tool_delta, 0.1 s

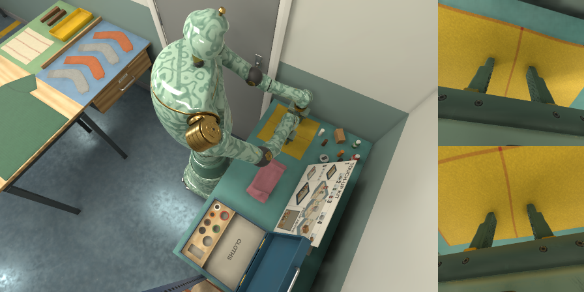R 290 1271 644, 0 100 1, 84 1 -54, 50. L 381 1270 784, 0 100 1, 84 0 -54, 53. Base. Camera 1288, -5 90 44, 100 6 0

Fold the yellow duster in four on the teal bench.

R500500503 L500500504 B500500500
